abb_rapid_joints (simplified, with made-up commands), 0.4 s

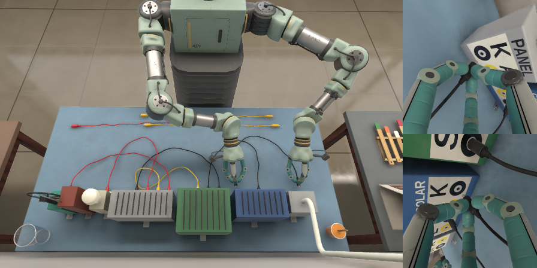R joints 76 -2 -106 85 46 -86 -41, 612 125 60, 79 15 -60, -62 19 -76, 8, tips 0 -10 145, 13 4 145, -11 4 145. L joints 89 62 -124 104 21 -43 -72, 611 387 59, 79 0 -61, 61 0 79, 8, tips 0 10 145, 13 -4 146, -12 -4 146. Torso joints 379. Base. Camera 860 -24 1007, -44 1 -90, 0 100 1
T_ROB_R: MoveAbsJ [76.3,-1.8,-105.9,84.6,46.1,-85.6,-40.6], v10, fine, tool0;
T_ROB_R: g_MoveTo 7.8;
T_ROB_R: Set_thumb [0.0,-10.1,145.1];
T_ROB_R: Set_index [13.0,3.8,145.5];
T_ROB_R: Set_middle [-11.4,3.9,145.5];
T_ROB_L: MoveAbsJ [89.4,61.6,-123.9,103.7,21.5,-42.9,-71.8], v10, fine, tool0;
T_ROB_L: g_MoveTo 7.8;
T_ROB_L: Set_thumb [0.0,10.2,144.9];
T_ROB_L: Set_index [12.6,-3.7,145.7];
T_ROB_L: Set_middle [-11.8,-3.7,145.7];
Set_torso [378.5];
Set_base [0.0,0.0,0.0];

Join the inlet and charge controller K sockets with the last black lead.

T_ROB_R: MoveAbsJ [76.2,-1.7,-106.0,83.8,45.2,-84.3,-40.8], v10, fine, tool0;
T_ROB_R: g_MoveTo 0.0;
T_ROB_R: Set_thumb [0.0,-8.2,144.1];
T_ROB_R: Set_index [0.0,0.7,139.5];
T_ROB_R: Set_middle [0.5,1.0,139.5];
T_ROB_L: MoveAbsJ [89.5,61.0,-124.3,102.9,20.7,-42.6,-71.1], v10, fine, tool0;
T_ROB_L: g_MoveTo 0.0;
T_ROB_L: Set_thumb [0.0,8.1,143.9];
T_ROB_L: Set_index [-0.4,-0.7,139.7];
T_ROB_L: Set_middle [1.2,-1.5,139.8];
Set_torso [377.1];
Set_base [0.0,-0.1,0.0];
